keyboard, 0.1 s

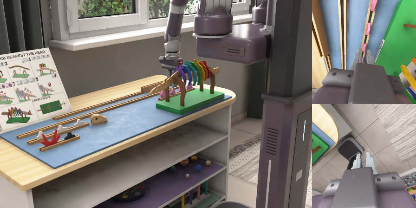R 559 272 1791, 0 100 0, 95 0 31, 16. L 70 476 1735, 0 100 -1, 72 -1 -69, 16. Base. Camera 1280, -1 31 95, 100 2 0

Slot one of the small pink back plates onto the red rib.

-
